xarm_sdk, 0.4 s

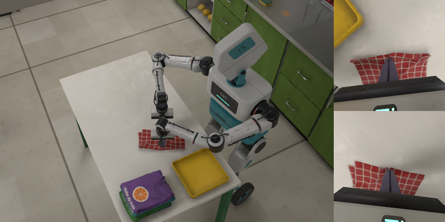R 401 -218 817, 9 13 -99, -82 57 0, 2. L 463 -131 818, -9 -13 -99, 82 -58 0, 2. Base. Camera 1140 836 2557, -38 -52 -77, -80 60 -1
right.set_servo_cartesian([400.9, -218.1, 816.9, 179.7, 9.0, -125.1])
right.set_gripper_position(14)
left.set_servo_cartesian([463.2, -130.6, 817.8, 179.9, 9.0, 54.8])
left.set_gripper_position(13)
base.move(0.0, 0.0, 0.0)

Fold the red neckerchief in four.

right.set_servo_cartesian([399.6, -218.6, 838.7, 179.7, 8.8, -125.2])
right.set_gripper_position(0)
left.set_servo_cartesian([463.2, -129.5, 839.2, 179.9, 8.8, 54.8])
left.set_gripper_position(35)
base.move(-0.2, 0.0, 0.0)
